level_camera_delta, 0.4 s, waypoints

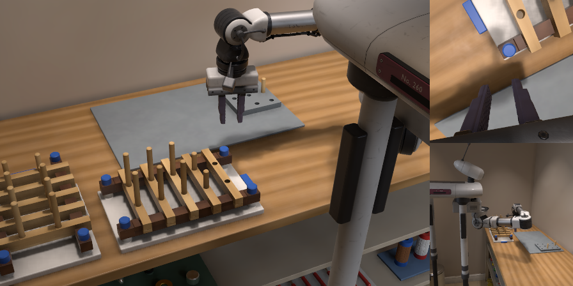R 37 727 1161, 0 100 0, -99 0 -13, 29. Base. Camera 855, 0 57 82, 100 0 0

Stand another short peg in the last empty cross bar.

R548511646501500500500 B500500500
